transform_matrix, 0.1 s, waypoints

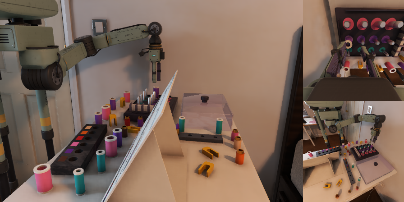R 581 411 153, 0 0 -100, -2 -100 0, 41. Base. Camera 775 -753 377, -17 94 -28, 98 18 -1
matrix: 1.000 -0.019 0.003 0.581 -0.019 -1.000 -0.003 0.411 0.003 0.003 -1.000 0.153; gripper: 0.041
base: 0.000 0.000 0.000

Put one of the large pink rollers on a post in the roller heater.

matrix: 1.000 -0.030 -0.003 0.580 -0.030 -1.000 0.003 0.360 -0.003 -0.002 -1.000 0.153; gripper: 0.053
